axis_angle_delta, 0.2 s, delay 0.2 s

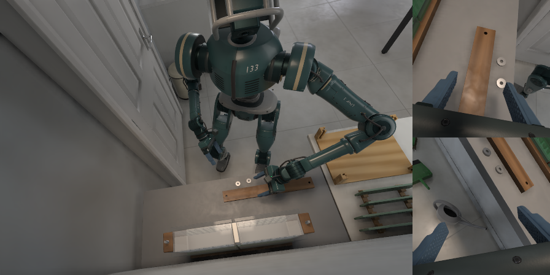R 292 -73 46, 42 60 -68, 83 5 56, 110. L 397 173 93, 28 -58 -77, -90 -44 0, 74. Base. Camera 677 180 1076, -40 -29 -87, -33 93 -16

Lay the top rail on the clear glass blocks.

right position: 0.0 0.0 0.0
left position: 0.0 0.0 0.0
base: -2.5 5.2 -0.1
